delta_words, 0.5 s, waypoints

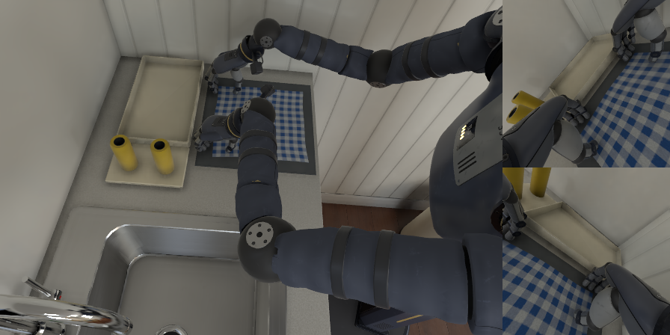R -28 724 720, 0 100 0, -100 0 8, 45, tips 15 17 124, 21 77 125, 4 78 125, -12 78 122, -27 80 109. L -36 725 518, 0 100 1, 90 0 -43, 43, tips 15 -19 124, 21 -77 125, 4 -77 125, -12 -78 122, -28 -80 109. Base. Camera 742, 6 85 53, 100 -7 0

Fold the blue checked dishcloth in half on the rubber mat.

R right 4 down 3 away 1 close 14t500506500i500492500m500490500r500491500l500490500 L right 4 down 3 near 2 tipaway 0 close 15t500493501i500508500m500509500r500511500l500510500 B500500500
